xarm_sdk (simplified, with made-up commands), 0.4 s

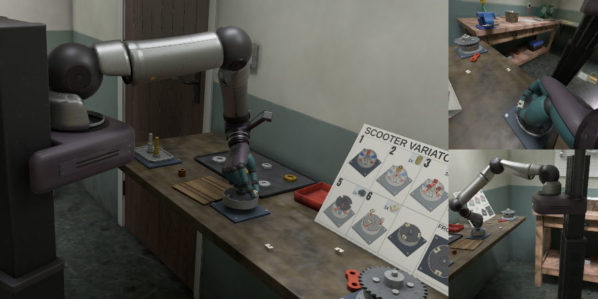R 508 -180 67, 6 -51 -86, -99 -15 2, 6, tips 16 32 124, 16 61 125, 7 45 63, -10 42 56, -22 42 51. Base. Camera -610 -820 624, 79 52 -33, 57 -82 7
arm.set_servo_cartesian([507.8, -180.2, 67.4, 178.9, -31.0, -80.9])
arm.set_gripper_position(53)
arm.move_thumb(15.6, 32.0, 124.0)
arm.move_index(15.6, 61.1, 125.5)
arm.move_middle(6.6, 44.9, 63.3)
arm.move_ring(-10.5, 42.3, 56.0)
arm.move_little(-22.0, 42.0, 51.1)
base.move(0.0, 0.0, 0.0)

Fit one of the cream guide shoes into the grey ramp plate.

arm.set_servo_cartesian([507.1, -180.4, 65.0, 178.8, -30.9, -80.9])
arm.set_gripper_position(0)
arm.move_thumb(17.4, 44.8, 120.1)
arm.move_index(17.7, 48.6, 121.6)
arm.move_middle(6.6, 44.9, 63.2)
arm.move_ring(-10.7, 42.5, 55.7)
arm.move_little(-21.6, 42.1, 51.2)
